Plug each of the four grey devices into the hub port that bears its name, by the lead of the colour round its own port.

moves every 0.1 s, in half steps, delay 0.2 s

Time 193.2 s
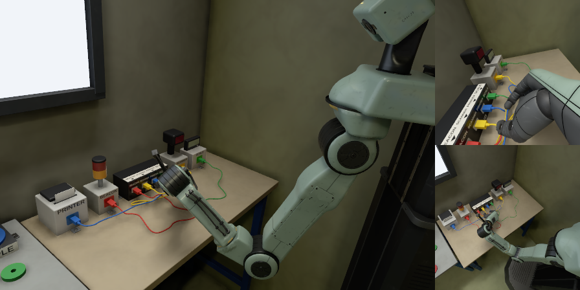C523 R469643485442564550569506572014t519533649i520579650m508552590r487549580e549660424

R538490470
R520496485
R507500495
hold
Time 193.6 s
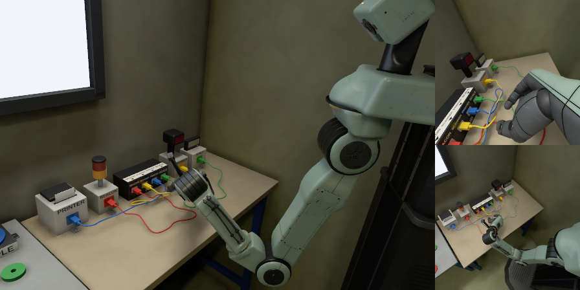C523 R480640477442564550569506572014t519533649i520579650m508552590r487549580e556663420

hold
hold
hold
hold
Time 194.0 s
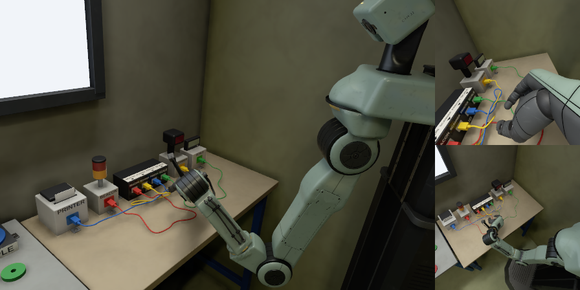C523 R480640477442564550569506572014t519533649i520579650m508552590r487549580e557663420

hold
hold
hold
hold
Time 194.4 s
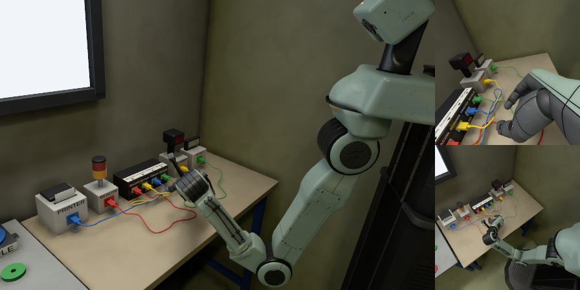C523 R480640477442564550569506572014t519533649i520579650m508552590r487549580e557663420

done
